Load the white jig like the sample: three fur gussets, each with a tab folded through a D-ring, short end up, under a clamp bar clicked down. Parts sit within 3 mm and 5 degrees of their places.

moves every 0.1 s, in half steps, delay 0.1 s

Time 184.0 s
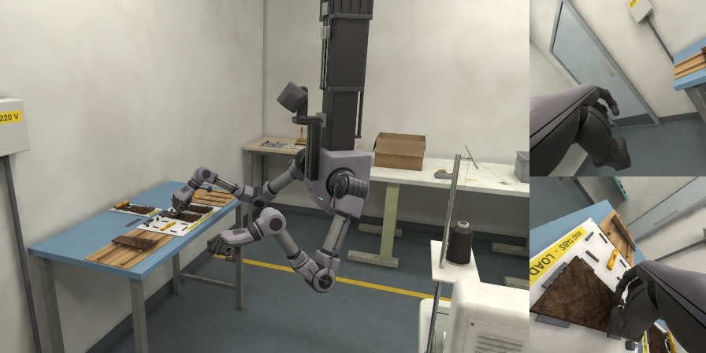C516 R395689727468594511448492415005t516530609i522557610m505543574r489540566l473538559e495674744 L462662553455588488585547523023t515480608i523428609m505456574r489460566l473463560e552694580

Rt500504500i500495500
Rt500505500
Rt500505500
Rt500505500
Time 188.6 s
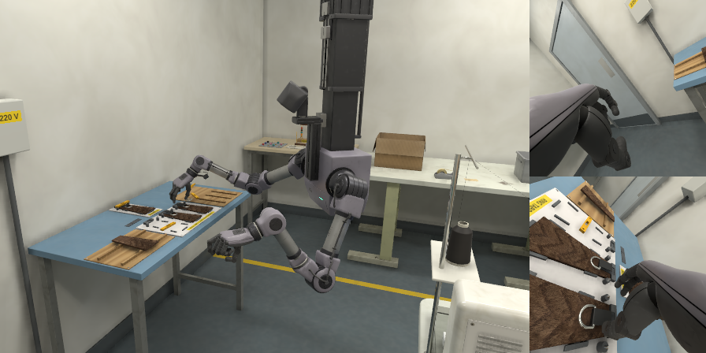C516 R390682761481597512428495431057t515513625i524589625m505581625r489540566l473538559e490658757 L462662553455588488585547523023t515480608i523428609m505456574r489460566l473463560e552694580

R539496601492526489500t500508500i499490500m500495500
R540496603492526489500t500502500i499489500m500495500
R540496603491526491500t500503500i500495500
R540496599491526491500i500495500
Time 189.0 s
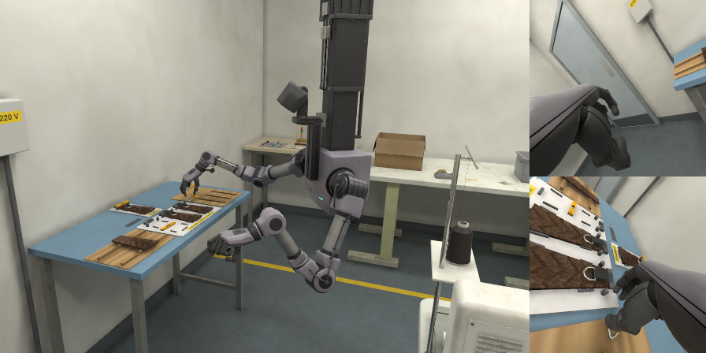C516 R400681783491599509415497447035t515523625i523575625m505571626r489540566l473538559e497652769 L462662553454588488585547523023t515480608i523428609m505456574r489460566l473463560e552694580

R539496597491524491500i500499500
R534496582492520493500t500506499i500496500m500496499r500500498l500500499
R528496571493518495500t499500500i500498500m500499500r500500499l500500501
R521498552495514496500t500499500i500498500r500500501
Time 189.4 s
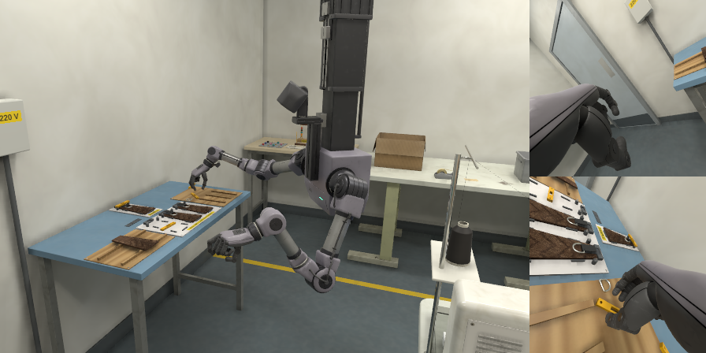C516 R408680804498600502407499463029t515526624i523571625m505568625r489540566l473538559e501645776 L462662553455588488585547523023t515480608i523428609m505456574r489460566l473463560e552694580

R514500536497510499500m500502500r500500501l500500501
R508500519t500499500
hold
hold
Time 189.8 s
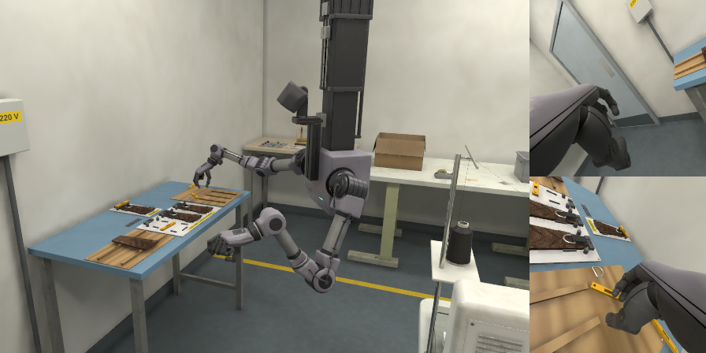C516 R412680812500600499405499470029t515525624i522569625m505569625r489540566l473538560e501642778 L462662553455588488585547523023t515480608i523428609m505456574r489460566l473463560e552694580

hold
B498498502
R500500500499500498500 B492491509
B482480521
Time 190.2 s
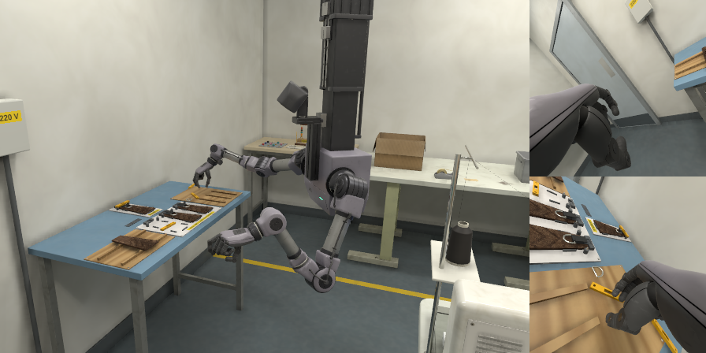C516 R411680812500600500405500470029t515525624i522569625m505569625r489540566l473538560e501642778 L463662553455588488585547523023t515480608i523428609m505456574r489460566l473463560e552694580

B473469532
B467461539
B464458542
B465459542
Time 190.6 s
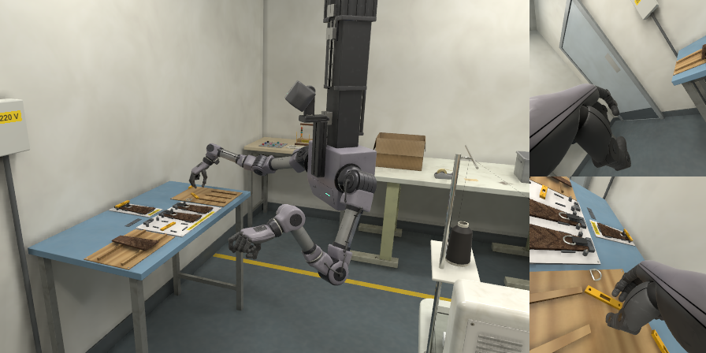C516 R405680812501600499408500460029t515525624i522569625m505569625r489540566l473538560e497641785 L483662559456588483582547532023t515480608i523428609m505456574r489460566l473463560e566694593

R499500498 B470464537
B477472528
B486484516
hold
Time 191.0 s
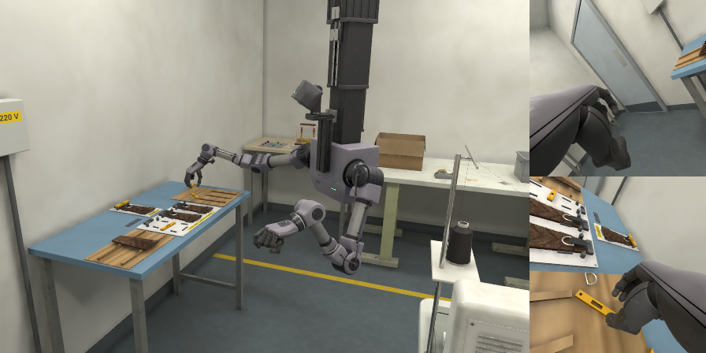C516 R399680812501600500413500451029t515525624i522569625m505569625r489540566l473538560e492642794 L502662568458588479579547540023t515480608i523428609m505456574r489460566l473463560e582694612

hold
hold
hold
hold
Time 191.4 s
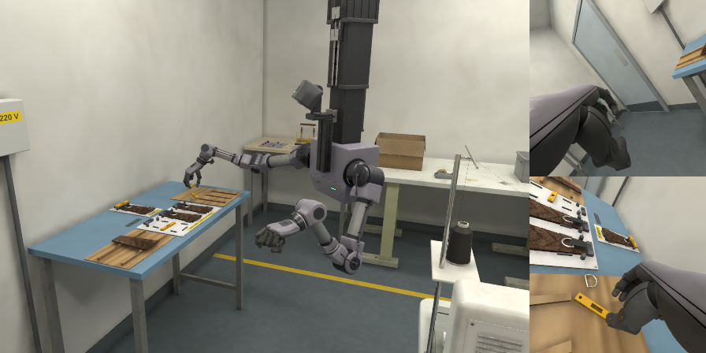C516 R398680810500600499413500451029t515525624i522569625m505569625r489540566l473538560e492642795 L502662567458588479579547540023t515480608i523428609m505456574r489460566l473463560e584694613

hold
hold
R499514498
R498528501
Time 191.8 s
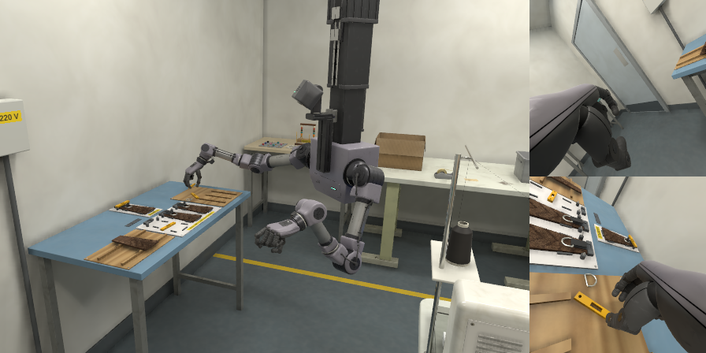C516 R398680811500600499413500451029t515525624i522569625m505569625r489540566l473538560e492642795 L502662568458588479579547540023t515480608i523428609m505456574r489460566l473463560e584694613

R498538501
R497540499501500502500
R499534498
R500524500
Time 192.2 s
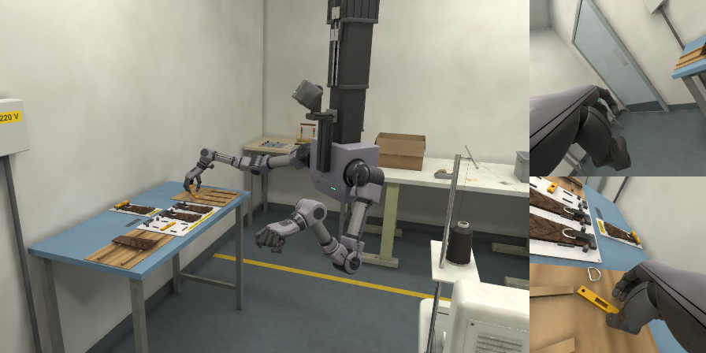C516 R398688811500600500413500451029t515525624i522569625m505569625r489540566l473538560e492644794 L502662568458588479579547540023t515480608i523428609m505456574r489460566l473463560e584694613

R500518500
R500512500
R500508500
hold
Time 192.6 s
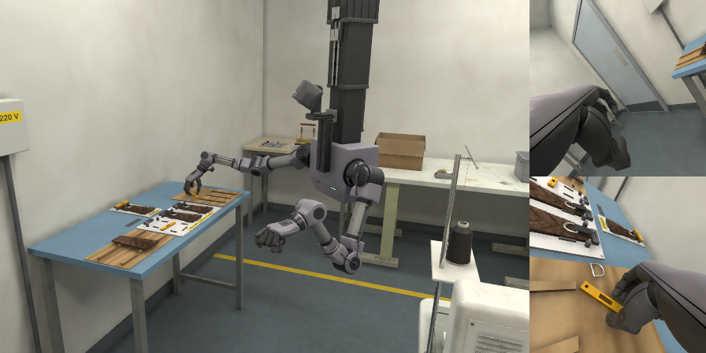C516 R398691811500600500413500451029t515525624i522569625m505569625r489540566l473538560e492645793 L502662568458588479579547540023t515480608i523428609m505456574r489460566l473463560e584694613

hold
Rt500502500i500498500m500499500
Rt500505500i500495500m500495500
Ri499495500
Rt500505500i499495500m500495500
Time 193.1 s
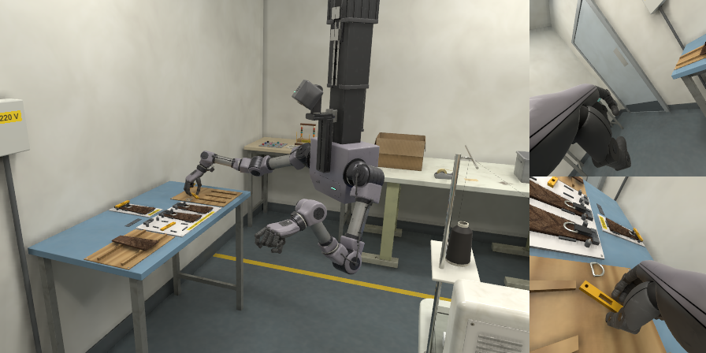C516 R398691811500600500413500451025t515526625i522566625m505566625r489540566l473538560e492645793 L502662568458588479579547540023t515480608i523428609m505456574r489460566l473463560e584694613

Rt500505500i499495500m500495500
Rt500505500i499494500m500495500
Rt500506500i499494500m500495500
Rt500506499i499494499m500495500
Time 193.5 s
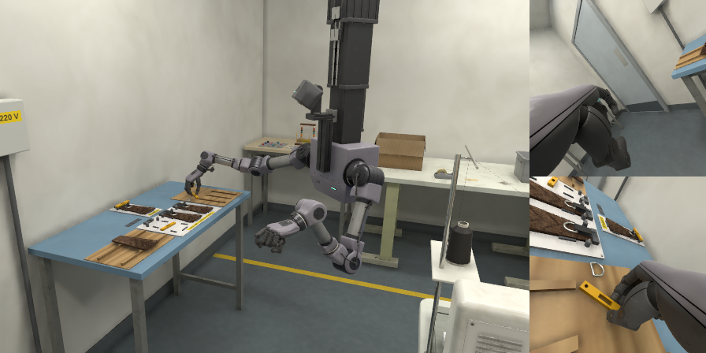C516 R398691811500600500413500451015t515530625i522560626m505560625r489540566l473538560e492645793 L502662568458588479579547540023t515480608i523428609m505456574r489460566l473463560e584694613

Rt500502499i500499499m500495500
Rt500507498i500497499m500499499
Rt501515496i499493498m500496498r500500498l500500498
Rt502523493i499489497m500493496r500500497
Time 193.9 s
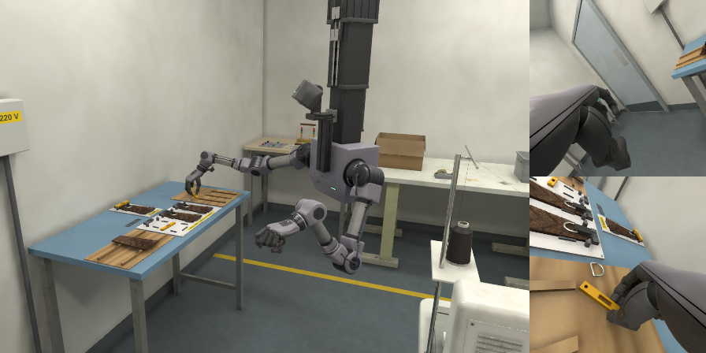C516 R398691811500600500413500451013t515530625i521558625m505558625r489540566l473538560e492645793 L502662568458588479579547540023t515480608i523428609m505456574r489460566l473463560e584694613

R499502498t502524492i499488496m500491496r500500497l500500497
R499494498r500500497
R499484498m500491495r500500497l500500498
R500472500r500500497l500500498
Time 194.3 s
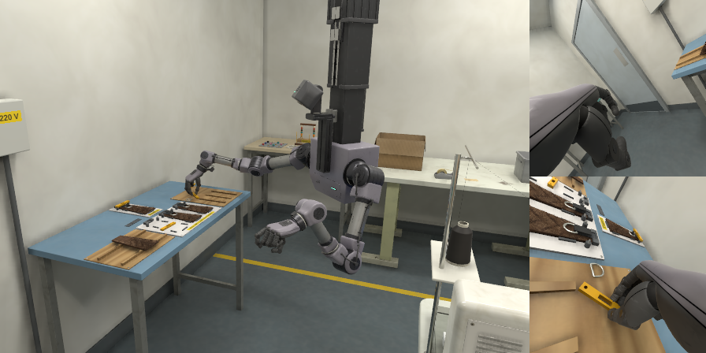C516 R398691811500600500413500451011t514532625i521558626m505558625r489540562l473538557e492645793 L502662568458588479579547540023t515480608i523428609m505456574r489460566l473463560e584694613

R500464500t503522492r500500497l500500498
R498454492500506500500
R496448479500512500500m500491496r500501497l500501498
R494466463500522500500
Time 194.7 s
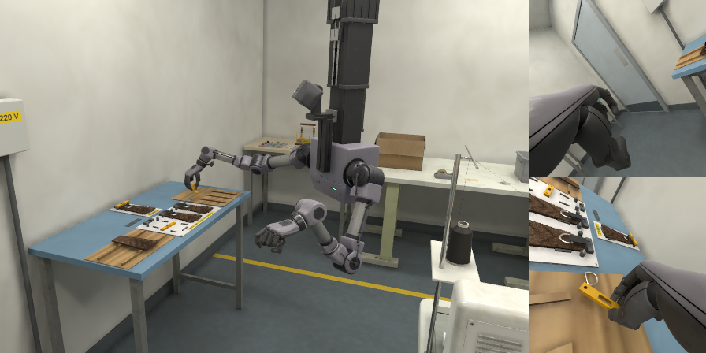C516 R397683810500600500412500453011t514532625i521558626m505558625r489540559l473538555e493643795 L502662568458588479579547540023t515480608i523428609m505456574r489460566l473463560e584694613

R491488444500532500500
R490502433500536500500t504522493r500501499l500501498
R488504434498538501500
R486502435497538499500
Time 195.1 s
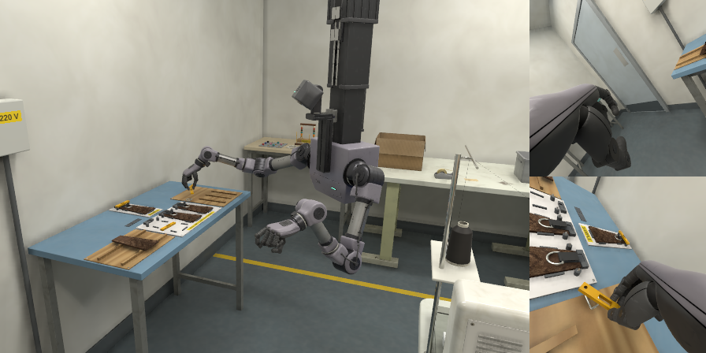C516 R395679797500600501403500476011t515532625i521558626m505558625r488542557l473539552e497648797 L502662568458588479579547540023t515480608i523428609m505456574r489460566l473463560e584694613

R486504435499538498500i499487495r500501499l500501499
R486504435500538500500
R488502434500538500500
R490502438500536500500
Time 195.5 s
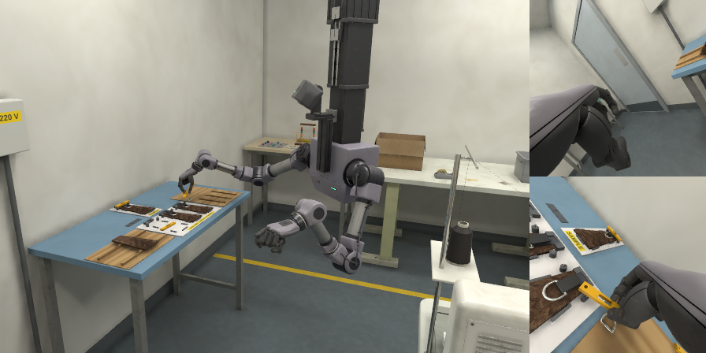C516 R393680783500600500400500505011t515532625i521558626m505558625r488543556l472540551e494658787 L502662568458588479579547540023t515480608i523428609m505456574r489460566l473463560e583694613

R489502440500534500500
R491502448500530500500
R492502459502524499500
R493502470502516499500
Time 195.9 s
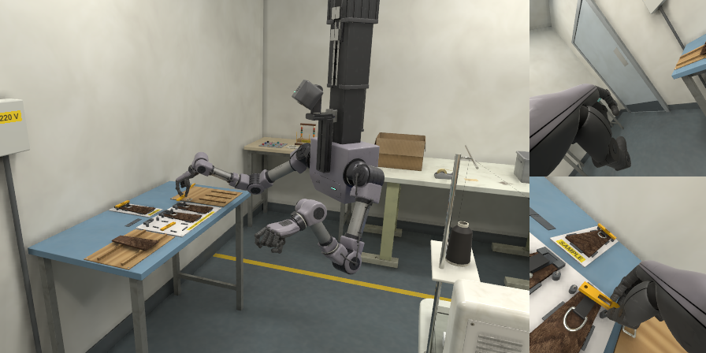C516 R391680771500600499404500529011t515532625i521558626m505558625r488543556l472540551e490664771 L502662568458588479579547540023t515480608i523428609m505456574r489460566l473463560e583694613

R496500479500510500500
R499500489500506500500
hold
hold
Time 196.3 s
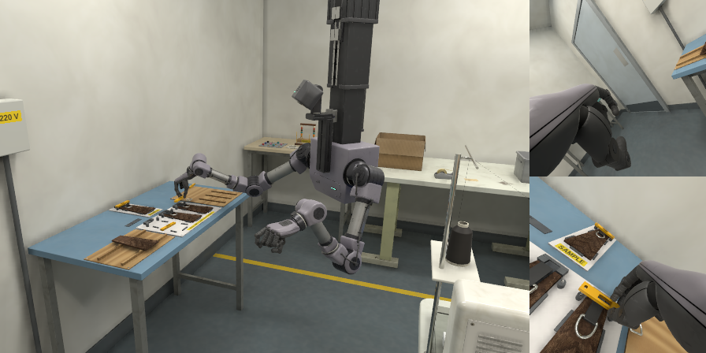C516 R390680767500600500407500536011t515532625i521558626m505558625r488543556l472540551e487665764 L502662568458588479579547540023t515480608i523428609m505456574r489460566l473463560e584694613

hold
R498514505498498501500
R497526508496496500500
R498526505
R497518504
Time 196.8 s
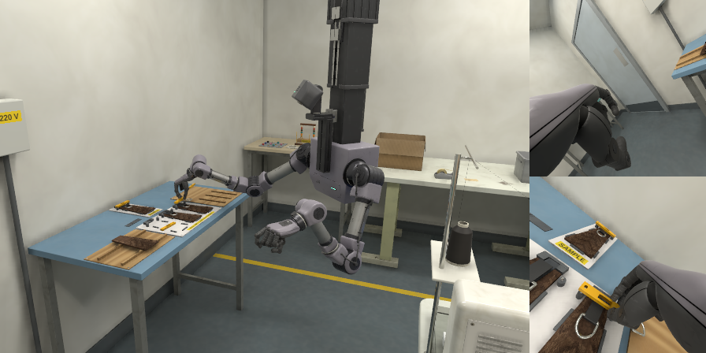C516 R390683768500600498406501534011t515532625i521558626m505558625r488543556l472540551e488666765 L502662568458588479579547540023t515480608i523428609m505456574r489460566l473463560e584694613

R498510501
R497504499
hold
R499502498
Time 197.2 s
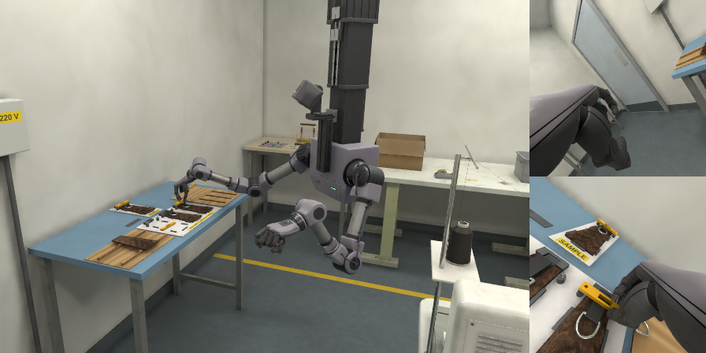C516 R389686768500600498406501534011t515532625i521558626m505558625r488543556l472540551e489666765 L502662568458588479579547540023t515480608i523428609m505456574r489460566l473463560e584694613

hold
R501502497
hold
R502500499
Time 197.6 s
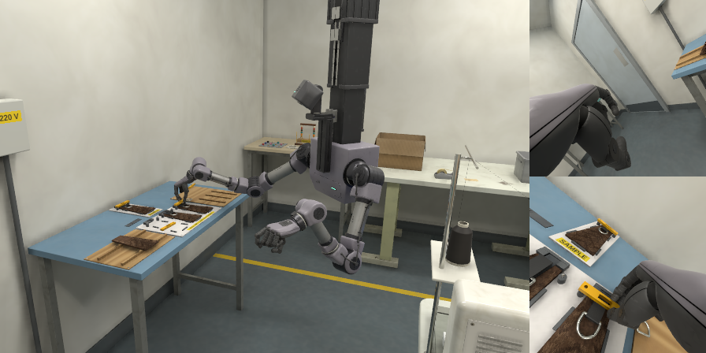C516 R389686768500600498406501534011t515532625i521558626m505558625r488543556l472540551e489666765 L502662568458588479579547540023t515480608i523428609m505456574r489460566l473463560e584694613

R503500501
R502500504
hold
R499502503
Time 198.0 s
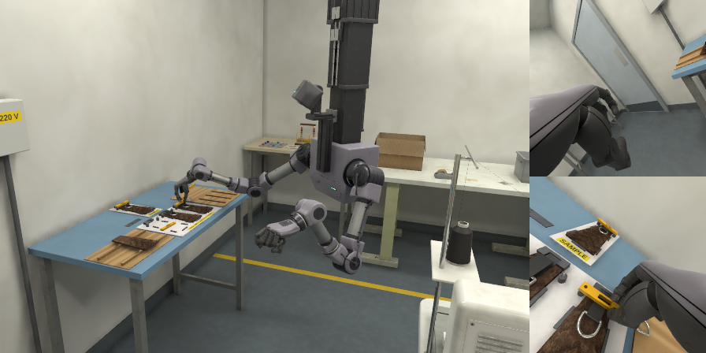C516 R389686768500600498406501534011t515532625i521558626m505558625r488543556l472540551e489666765 L502662568458588479579547540023t515480608i523428609m505456574r489460566l473463560e584694613

hold
R498502501
R500504500
hold
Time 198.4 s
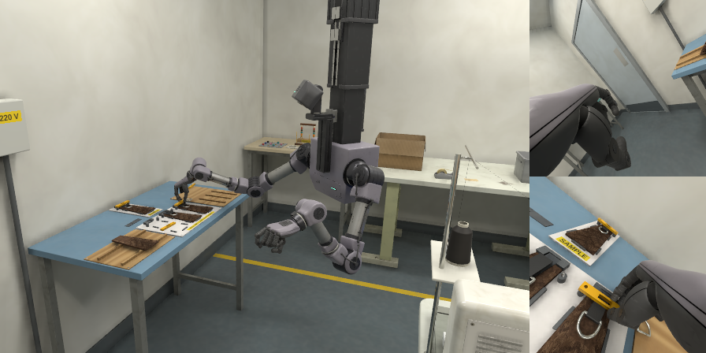C516 R389687768500600498406501534011t515532625i521558626m505558625r488543556l472540551e489666765 L502662568458588479579547540023t515480608i523428609m505456574r489460566l473463560e584694613

R500502500
hold
hold
Rt503527489i499485494m500489495
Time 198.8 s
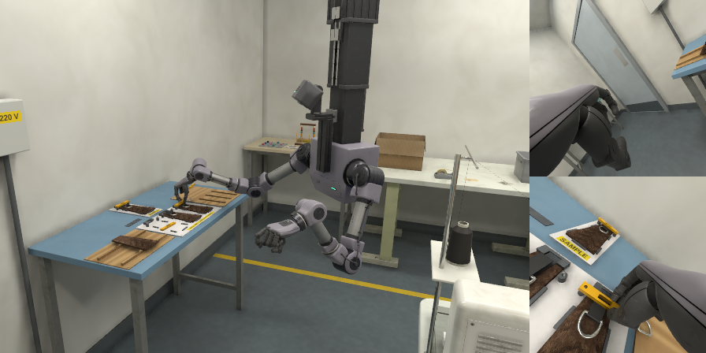C516 R389687768500600498406501534011t515532625i521558626m505558625r488543556l472540551e489667765 L502662568458588479579547540023t515480608i523428609m505456574r489460566l473463560e584694613

R500502500t505542478i498477489m500482490r500500501
R500508500t508550468i498471485m500477486
R503512501t508550467i498471484m500476485
R504516500t509551467i498470484
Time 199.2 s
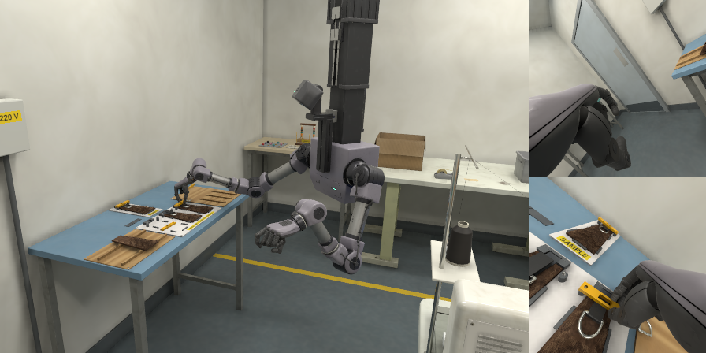C516 R389687768500600498406500534009t514533625i521557626m505557625r488543556l472540551e489667765 L502662568458588479579547540023t515480608i523428609m505456574r489460566l473463560e584694613

R504522500r500500499
R506528499m500476486
R508534498t509551466i498472485
R508538498
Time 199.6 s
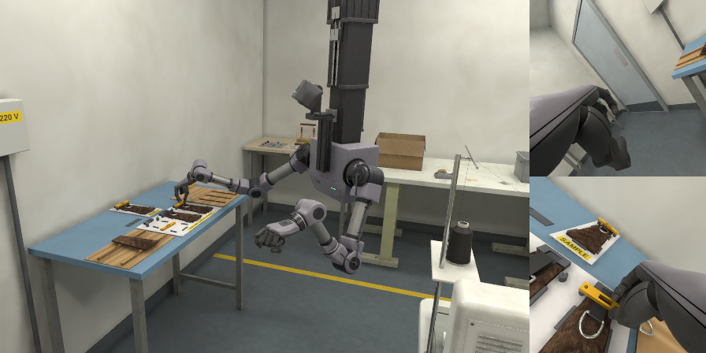C516 R389688768499600498406499534009t514533625i521557625m505557624r488543556l472540551e490668766 L501662568458588479579547540023t515480608i523428609m505456574r489460566l473463560e584694613

R510542497
R511542499
R511542499
hold
hold
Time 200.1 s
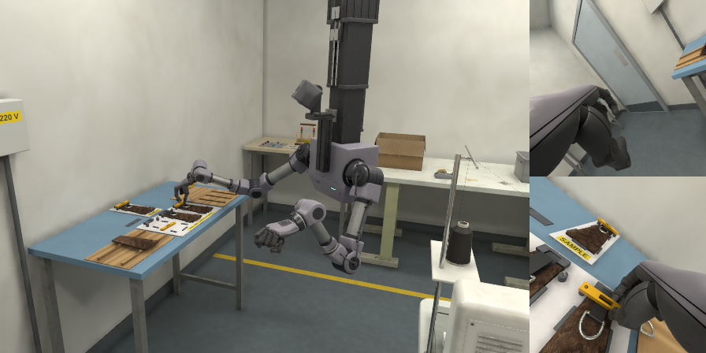C516 R389688768498600498406499534009t513532624i521556625m505556623r488543556l472540551e491668766 L501662568458588479578547540023t515480608i523428609m505456574r489460566l473463560e584694613

R511532499
R509522500
R507514501
R505506502
R503498501
